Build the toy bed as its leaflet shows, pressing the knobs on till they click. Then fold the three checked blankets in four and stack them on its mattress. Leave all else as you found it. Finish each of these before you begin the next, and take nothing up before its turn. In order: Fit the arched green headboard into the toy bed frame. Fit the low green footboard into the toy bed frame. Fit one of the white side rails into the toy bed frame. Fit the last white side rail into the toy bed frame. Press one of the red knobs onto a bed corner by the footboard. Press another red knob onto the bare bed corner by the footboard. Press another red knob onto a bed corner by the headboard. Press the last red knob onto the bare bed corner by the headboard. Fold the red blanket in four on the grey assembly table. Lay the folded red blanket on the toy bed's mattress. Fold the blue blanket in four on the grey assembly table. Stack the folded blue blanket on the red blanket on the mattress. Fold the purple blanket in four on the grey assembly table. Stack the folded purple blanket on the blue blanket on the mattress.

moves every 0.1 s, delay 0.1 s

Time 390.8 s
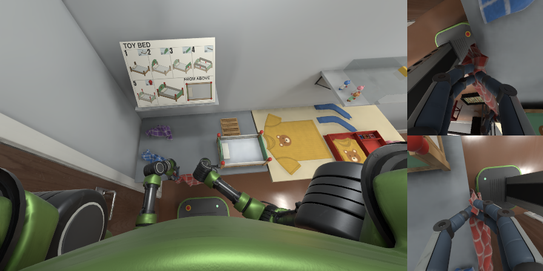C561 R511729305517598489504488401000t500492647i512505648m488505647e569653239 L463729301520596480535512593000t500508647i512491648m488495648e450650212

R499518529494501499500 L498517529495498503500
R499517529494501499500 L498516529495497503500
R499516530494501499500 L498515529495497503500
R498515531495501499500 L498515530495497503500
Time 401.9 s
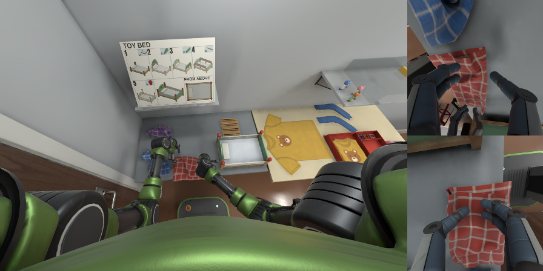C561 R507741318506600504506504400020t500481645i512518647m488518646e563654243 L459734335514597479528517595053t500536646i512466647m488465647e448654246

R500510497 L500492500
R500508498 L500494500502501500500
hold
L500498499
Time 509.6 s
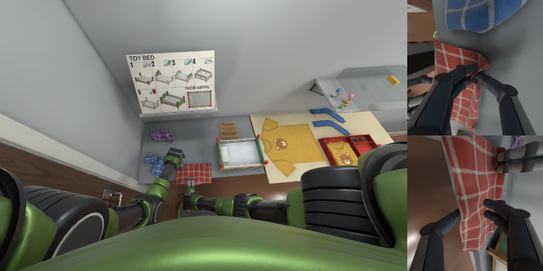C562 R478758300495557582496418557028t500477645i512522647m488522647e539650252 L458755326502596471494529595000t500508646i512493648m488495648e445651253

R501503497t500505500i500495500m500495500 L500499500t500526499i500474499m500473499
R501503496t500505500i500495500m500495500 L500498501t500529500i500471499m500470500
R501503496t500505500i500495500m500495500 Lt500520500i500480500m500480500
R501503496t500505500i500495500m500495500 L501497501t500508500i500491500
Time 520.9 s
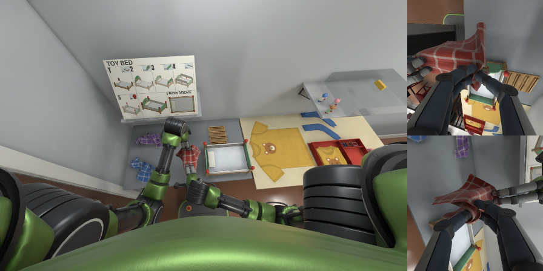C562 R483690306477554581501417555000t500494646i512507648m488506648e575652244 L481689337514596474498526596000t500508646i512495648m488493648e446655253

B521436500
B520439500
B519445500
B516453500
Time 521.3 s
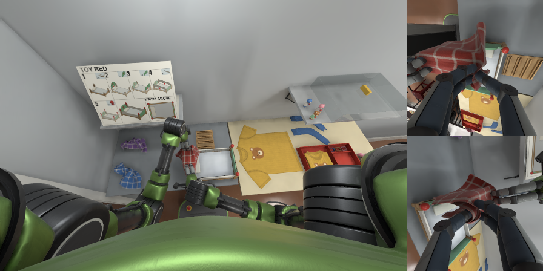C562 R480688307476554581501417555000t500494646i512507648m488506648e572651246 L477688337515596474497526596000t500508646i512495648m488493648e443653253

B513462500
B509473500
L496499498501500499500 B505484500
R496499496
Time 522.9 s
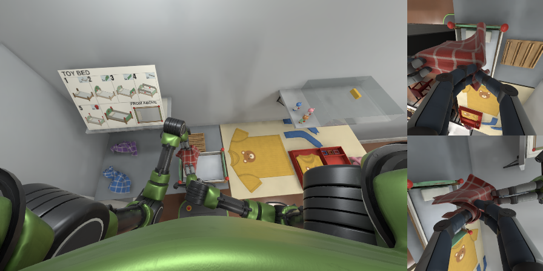C562 R479695301474554580499417555000t500494646i512507648m488506648e576658243 L475695331516596475495526596000t500508646i512495648m488493648e447660248

R501500499500500501500 L502500499500500502500
R502500499499500503500 L503500499499500504500
R504501499499500505500 L504500499499500508500
R505501498498501508500 L506501500498500511500
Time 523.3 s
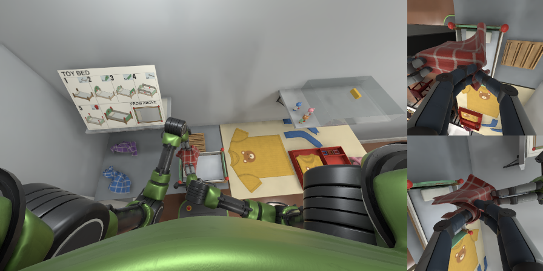C562 R479695301474554580501417556000t500494646i512507648m488506648e576658242 L476695331513596474495527596000t500508646i512495648m488494647e446660248

R507502499497501510500 L507501501498500514500
R507502499497501511500 L509502501497500515500
R508503499497501511500 L510502501497500516500
R508502499497501512500 L510502501497500517500
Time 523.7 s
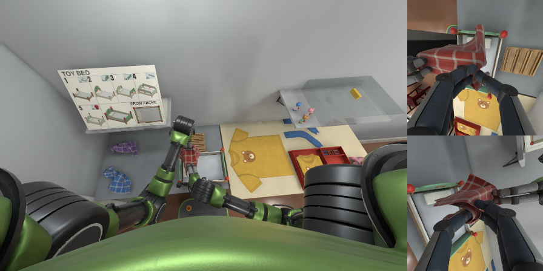C562 R481696301469553579509419558000t500494646i512507648m488506648e580657240 L477696331500596471491529595000t500508646i512495648m488494647e449660252

R508502498497501512500 L509502501497500517500
R508502499497501513500 L509502501497500518500
R508503498497501512500 L509502501497499518500
R508503499497500512500 L509502501497499517500
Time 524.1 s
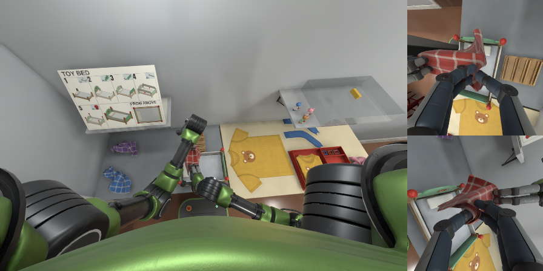C562 R483697301464552577520423561000t500494646i512507648m488506648e585654235 L480697332483593467486531594000t500508646i512495648m488494647e453658257

R508503499497500512500 L509502501497499517500
R508503499498500512500 L509502501497500517500
R507502498498501511500 L508503501498500516500
R506502498498501510500 L507502500498500514500
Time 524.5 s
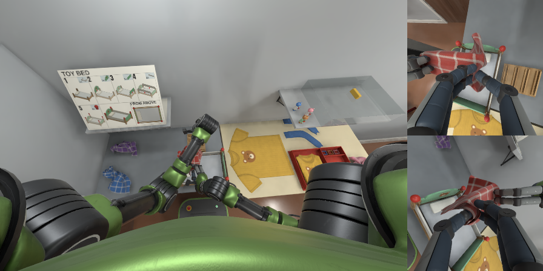C562 R485698302457549576529428563000t500494646i512507648m488506648e589652230 L482697332467587463479531593000t500508646i512495648m488494647e458657263

R505501498499501508500 L505502500499499511500
R503501498499500506500 L503501500499499508500
R502501498
hold
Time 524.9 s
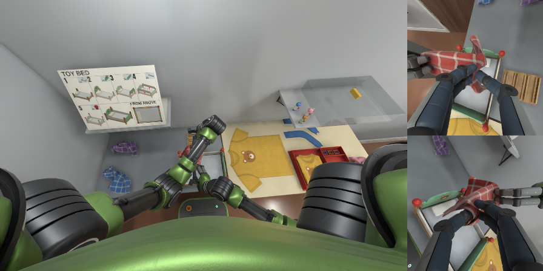C562 R486698302454547575536432564000t500494646i512507648m488506648e591650226 L483698332457582461475530592000t500508646i512495648m488493647e462655266

R500500498500500501500
hold
hold
hold
hold
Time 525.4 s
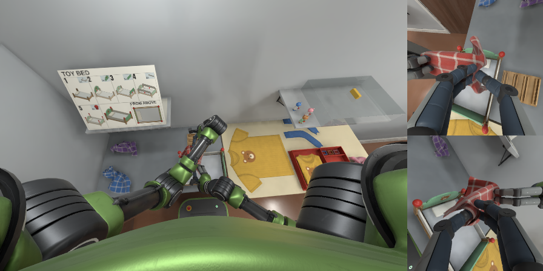C562 R487698302453546575537433564000t500494646i512507648m488506648e591650225 L484698332456581461474530592000t500508646i512495648m488493647e463654267

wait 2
R499504498e500505500 L499504500e501504501
R499512498e500512500 L499512500e501512501
R499522498e500521500 L500522500e500520500
R500531498e500526500 L500530500e500526500
R500534498e500529500 L500533500e500529500
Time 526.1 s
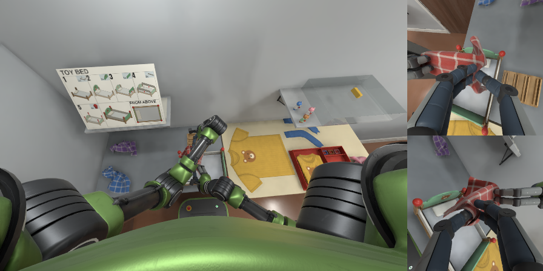C562 R487699302453546575537433564000t500494646i512507648m488506648e591651225 L484699332456581461474530592000t500508646i512495648m488493647e463655267

R500534498e500530500 L499533500e500530500
R499531498e500530500 L499531499e500530500
R499529498e500530500 L499529499e500530500
R499528498e500530500 L499528499e500530500
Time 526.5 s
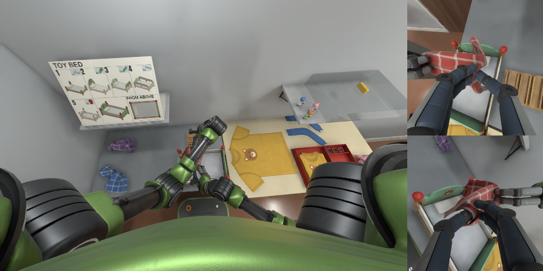C562 R486697302456546577538433563000t500494646i512507648m488506648e588647223 L484697333455581462477530592000t500508646i512495648m488493647e462651268

R499525498e501530500 L499524500e500530501
R500517498e501523500 L499517500e500523501
hold
hold
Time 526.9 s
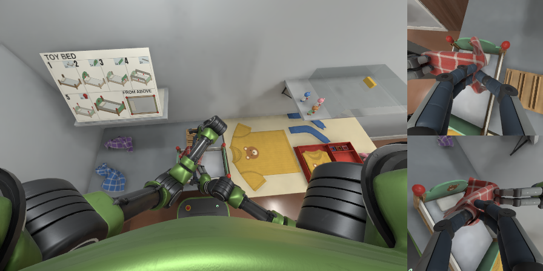C562 R486692303454546576537433564000t500494646i512507648m488506648e589643225 L483692334456581462475530592000t500508646i512495648m488493647e462648269

hold
hold
hold
hold
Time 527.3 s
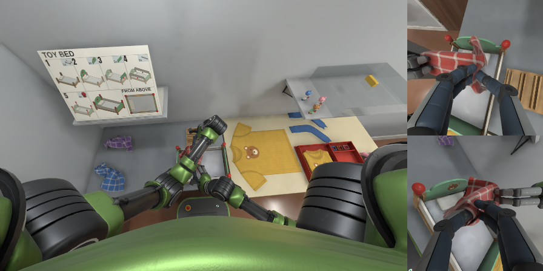C562 R490692302455546576538432563000t500494646i512507648m488506648e593644223 L488692333455581462476530592000t500508646i512495648m488493647e466648268

hold
hold
R499500498
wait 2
R496500498501501498500 L496499499500500499500
R492499497503502497500 L491498499499499497500
R486499496505503495500 L485497499498499494500
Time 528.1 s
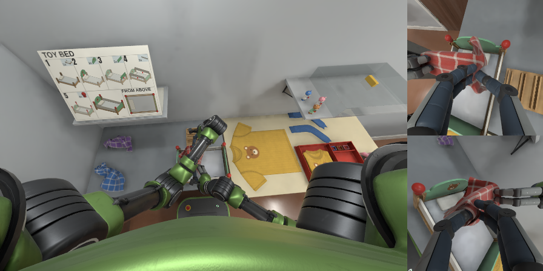C562 R490692302456546577538432563000t500494646i512507648m488506648e593644223 L488692333456581462477530592000t500508646i512495648m488493647e466648268

R480498495506503494500 L480497498497498491500
R476499495506503495500 L475499498497498492500
R474502495505503496500 L474502498498499493500
R481508496 L480508498
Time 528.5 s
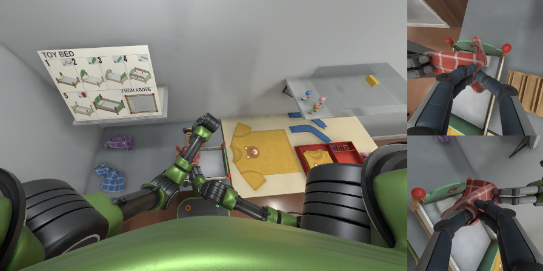C562 R484692301461544581536427558000t500494646i512507648m488506648e592646231 L482692332463583459477535591000t500508646i512495648m488494647e462650266

R491513497 L491513498
R505515498499500500500 L505515499501500501500
R516514499498499502500 L516514500501501504500
R524512499496499503500 L524512501502501505500
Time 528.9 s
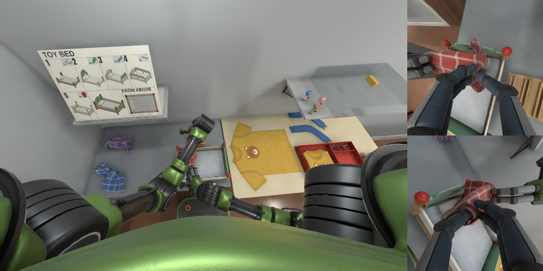C562 R483696301462543582536425556000t500494646i512506648m488506648e589648235 L480695332464584458478536591000t500508646i512495648m488494647e460651265

R527510500496499504500 L527510501503502506500
R528510500496500504500 L528510501503501505500
R527510500497500503500 L527510501502501504500
R527511500498500502500 L526511501502501503500
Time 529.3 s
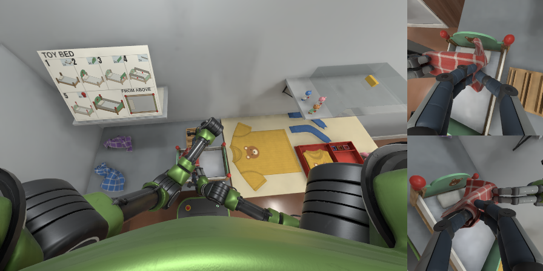C562 R490699301460545580538429559000t500494646i512507648m488506648e593645228 L488699332459582461477532592000t500508646i512495648m488493647e464649267

R526512500498501502500 L525511501
R524511500498501502500 L523510501501501502500
R521510499 L521509501
R516507499 L517507501501500501500
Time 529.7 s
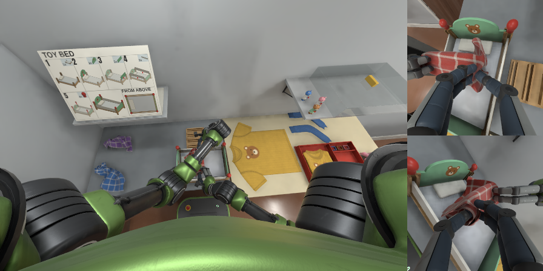C562 R498702302460546579540431561000t500494646i512506648m488506648e594642220 L496702333456581462477531592000t500508646i512495648m488493647e469647270

R512506498499500501500 L512505501
R508504498 L507503500
R504502498
L500500500
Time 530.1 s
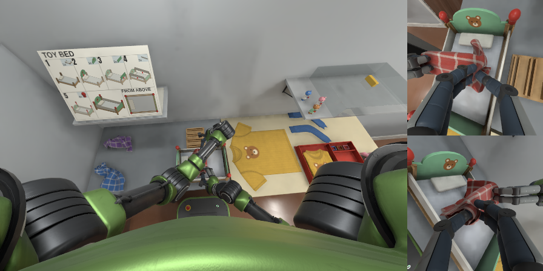C562 R501704302459546579541432561000t500494646i512506648m488506648e593641215 L499704333455581462477530592000t500508646i512495648m488493647e473645272

hold
hold
hold
hold
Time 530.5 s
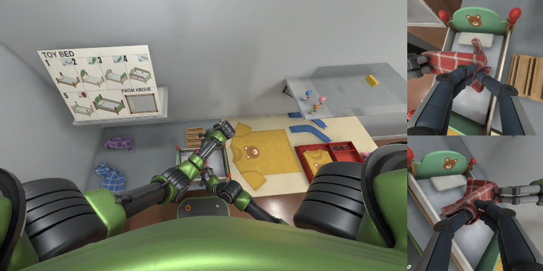C562 R502704302459546579541433561000t500494646i512506648m488506648e593641214 L500704333455581462477530592000t500508646i512495648m488493647e473645272

hold
R501502498 L501501500
R504504498500501499500 L503503500500500501500
R507506498 L507506500
R510508498 L510509501
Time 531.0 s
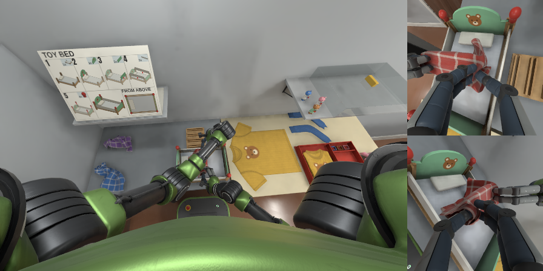C562 R502705302459546579541433561000t500494646i512506648m488506648e593641214 L500705333455581462477530592000t500508646i512495648m488493647e473645273

R512510498500501500500 L513511501501500501500
R514511499500502500500 L514513501501500502500
R515512498 L515514501
R515512499499502500500 L516515501500500502500
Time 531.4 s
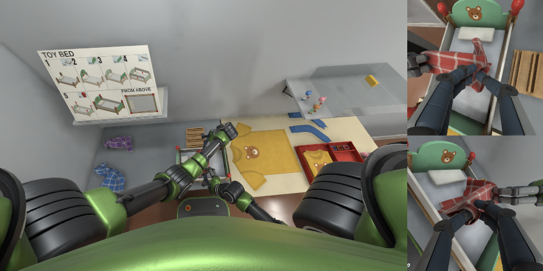C562 R505707303460546579542432560000t500494646i512506648m488506648e592640211 L504708333454580462476530592000t500508646i512495648m488493647e477643275

R516513499 L516515501
R516513499 L516516501
R516513498 L515516501
R516512498 L515516501
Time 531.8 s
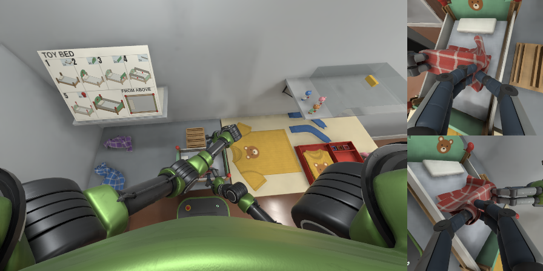C562 R510711303462547580543433560000t500494646i512506648m488506648e588639206 L509713334452579462476530592000t500508646i512495648m488493647e482638279

R516511498 L515516500
R516511498 L515516500
R515510498 L514515500
R513509498 L512513500
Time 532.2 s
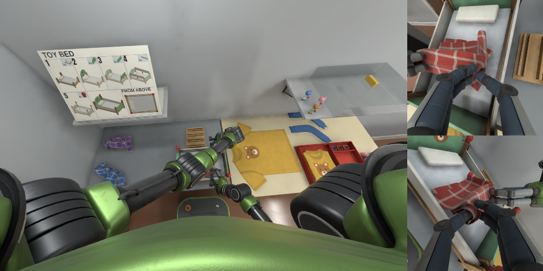C562 R515715303462547580543433560000t500494646i512506648m488506648e581639201 L514718334452579462475530592000t500508646i512495648m488493648e489632284

R510507498 L509510500
R507505498 L506507499e523467519
Le515476514
R502501497
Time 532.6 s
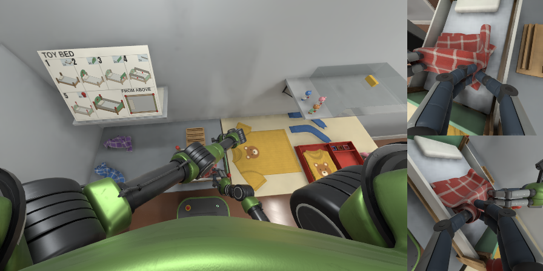C562 R519717304462547580543433560000t500494646i512506648m488506648e574639198 L517722334452579462475530592000t500508646i512495648m488493647e497622290

hold
R500500497
hold
hold
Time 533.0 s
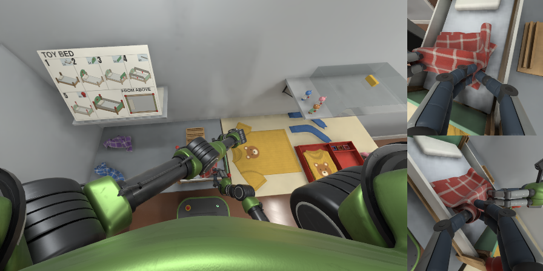C562 R519719305462547580543433560000t500494646i512506648m488506648e573640199 L517723335452579461475530592000t500508646i512495648m488493647e499620293

R501498500m500485493
R502496502t500509494i500492495m500492495
R502495502t500494498i500505498m500506498
R502495502t500484500i500515499m500515499
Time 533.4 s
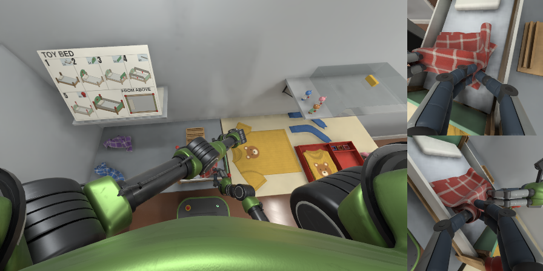C562 R520718305462547580543433560000t500494646i512506647m488506648e572640199 L517723335452579462475530592000t500508646i512495648m488493647e499620293

R501495501t500482501i500517500m500517500
R502495502t500486501
R501496502t500494500i500506500m500506500
R501496501
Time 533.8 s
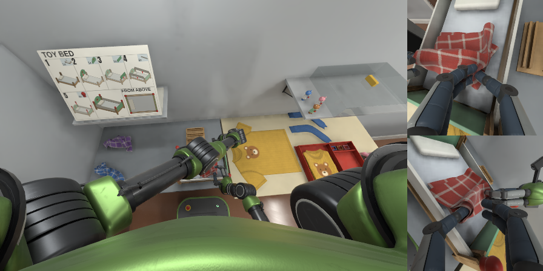C562 R520717306462547580543433560026t500478646i512521647m488521647e570640198 L517723335453579462475530592000t500508646i512496648m488494647e499620293

R501495498
R501495494
R501495488
R501496484
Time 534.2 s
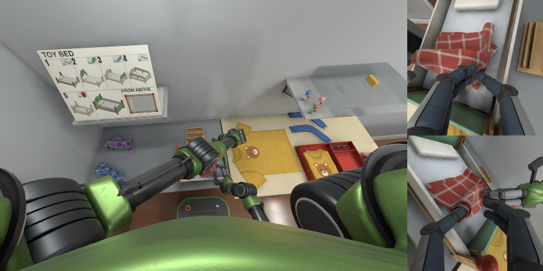C562 R521716306462547579543433560029t500476646i512523646m488523647e569640197 L517723335453579462475530592000t500508646i512496648m488494647e499620293

R499495480500500497500
R497494478499499493500
R494490477498498489500
R491485478497497485500
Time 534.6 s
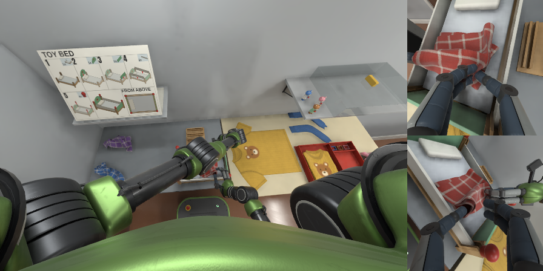C562 R521714301462548579541432561029t500476646i512523646m488523647e575637195 L517723335453579462475530592000t500508646i512496648m488494647e499620293

R486479480496497482500
R482473483496498479500
R481471487497499479500
R482472490497500479500
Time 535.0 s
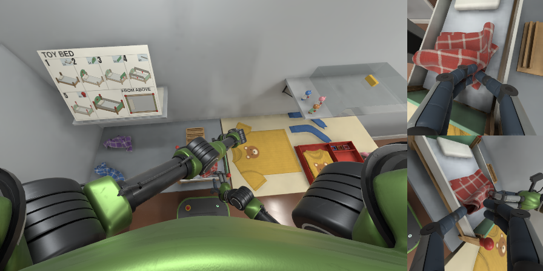C562 R518710294468558575526429566029t500476646i512523646m488523647e599636209 L517723335453579462475530592000t500508646i512496648m488494647e499620293

R487479494498500485500
R492487496
R497494497
R499498498500501498500
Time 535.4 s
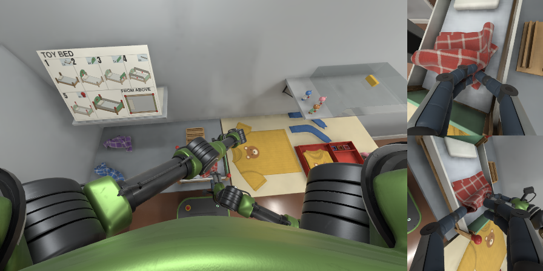C562 R517701292477565573512427568029t500476646i512523646m488523647e608638227 L519722335453579461473530592000t500508646i512496648m488494647e502618293

hold
R499500499
R499500499500500500500
hold
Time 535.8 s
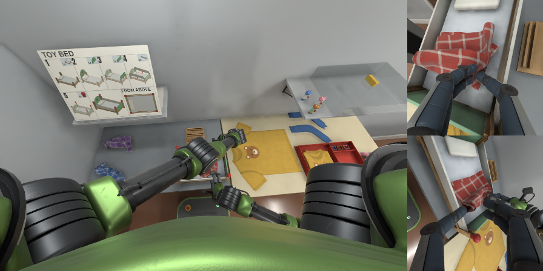C562 R514702292480565574512427567029t500476646i512523646m488523647e603640226 L517724335453579462475530592000t500508646i512496648m488494647e499620293

Lt500489494i500509495m500508496e493511493
R499499499 L498498499501500499500t500503498i500495498m500495498e485523486
L498497498t500514500i500484499m500485500
L497497498501500498500t500517500i500482499m500483500
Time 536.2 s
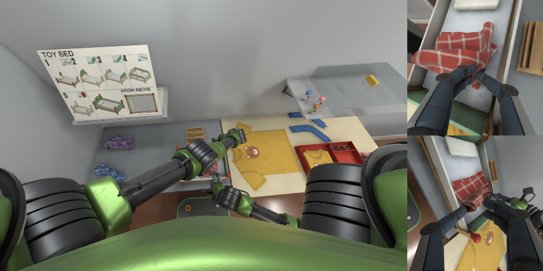C562 R514703292480565573512427568029t500476646i512523646m488523647e604640226 L517723335453579462475530592000t500508645i512495647m488494647e498623292

L497496498i500484501
L497496498501501497500t500506500i500492500m500493500
L497493499501501495500m500498500
L496491498502501493500
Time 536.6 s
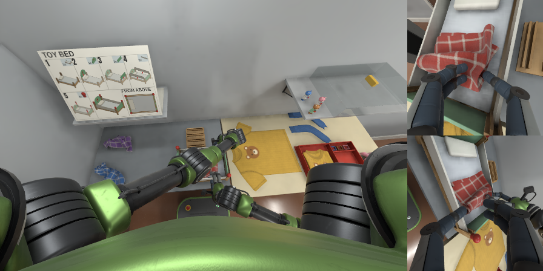C562 R514701291480565574513427568029t500476646i512523646m488523647e603639224 L517721334454581463476529593029t500523645i512478647m488478647e493629286

L493487497503501490500
L490484496505502487500i500501500
L485481493506502484500
L481479491507502483500
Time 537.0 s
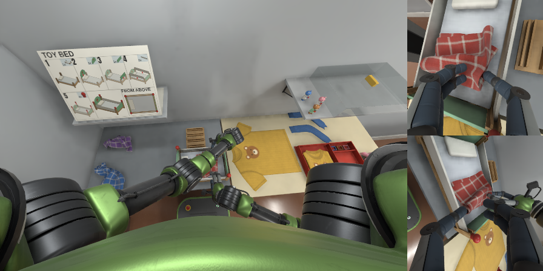C562 R514701290480565573513427568029t500476646i512523646m488523647e603639224 L516718333461586466480529594029t500524645i512477646m488477647e483639278

L477480488507502482500
L474482486507502481500
L474486485507501482500
L476489486506501483500
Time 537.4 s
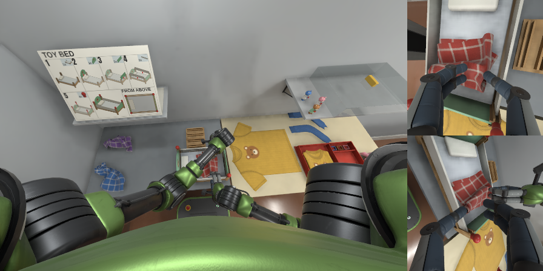C562 R514701291480565573513427568029t500476646i512523646m488523647e604639224 L511713331477594473487525596029t500524645i512478646m488477647e468649265

L483493490504500488500
L490496494
hold
L499499499500500499500
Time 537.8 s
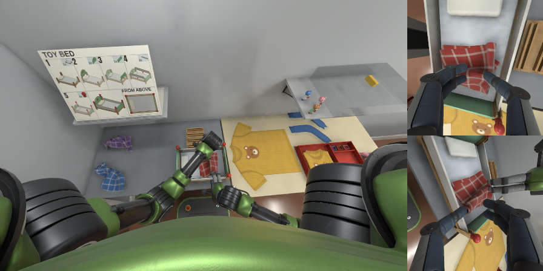C562 R514701291480565574513427568029t500476646i512523646m488523647e604639224 L505710328492597478491521597029t500524645i512478646m488477647e458653255

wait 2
L499500499
hold
L498500499
L498500499
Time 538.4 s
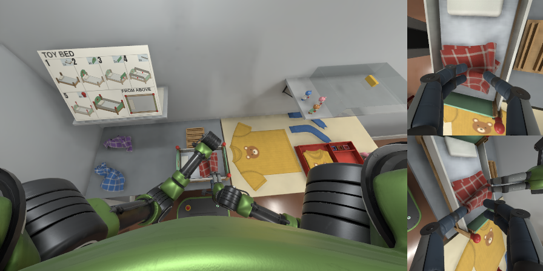C562 R514701291480565574513427568029t500476646i512523646m488523647e604639224 L505710328492597478492521597029t500524645i512478646m488477647e457653255

hold
hold
hold
L499499499500497499500
L500499499501494499500
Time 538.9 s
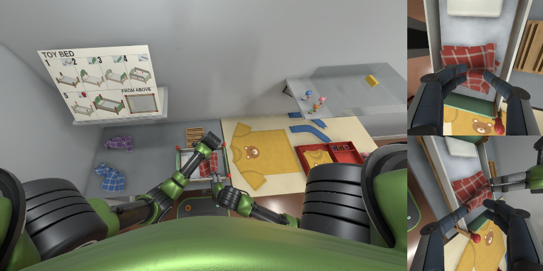C562 R514701291480565574513427568029t500476646i512523646m488523647e604639224 L505711328492597478491521597029t500524645i512478646m488477647e457653255

L501499499501489499500
L502499499501485499500
L502499499501482499500
L502499499501479499500
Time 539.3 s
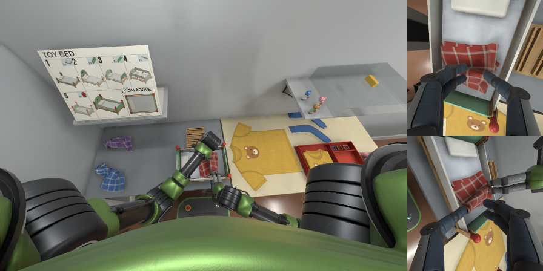C562 R514701291480565574513427568029t500476646i512523646m488523647e604639224 L505710328496598478481521596029t500524645i512478646m488477647e457653255

L502499499502478499500
L503499499502477499500
L503499499502476499500
L503499499502476499500
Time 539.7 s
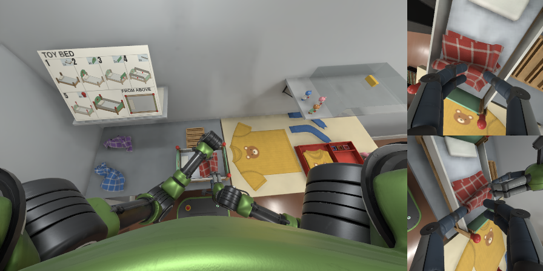C562 R514701291480565574513427568029t500476646i512523646m488523647e604639224 L506710328502598480459519589029t500524645i512478646m488477647e458653256

L503499500502476500500
L503499500502476500500
L503499499501477500500
L503500499501477500500
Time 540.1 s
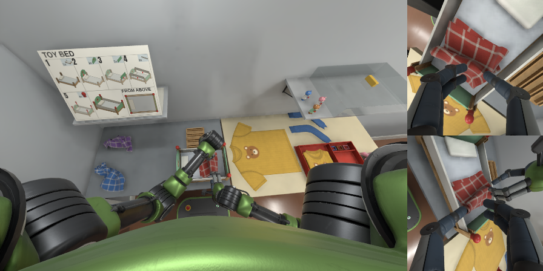C562 R514701291480565574513427568029t500476646i512523646m488523647e604639224 L507710328507598483438518576029t500524645i512478646m488477647e459652257

L503501499501477500500
L502502499502476500500
L502503499502476500500
L502504499502476500500
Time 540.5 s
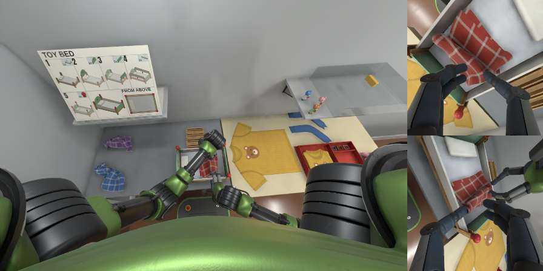C562 R514701291480565574513427568029t500476646i512523646m488523647e604639224 L509711328511598487421517559029t500524645i512478646m488477647e461652258

L502504499502476500500
L502504499501476500500
L501505499501476500500
L501505499501477500500
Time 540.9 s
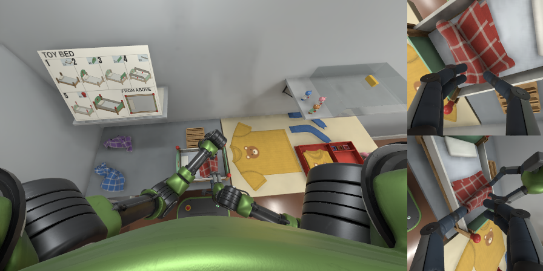C562 R514701291480565574513427568029t500476646i512523646m488523647e604639224 L510712328514599492409516537029t500524645i512478646m488477647e462651260

L501505499502477500500
L502505499501477500500
L502510499501478500500
L502515499501479500500
